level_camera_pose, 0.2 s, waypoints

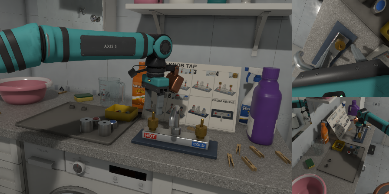R 38 254 784, 0 100 0, -51 0 86, 65. Camera 381, 1 26 97, 100 -4 0
R510564446500600500449500586065

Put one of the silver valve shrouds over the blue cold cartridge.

R485562449500600500419500559065
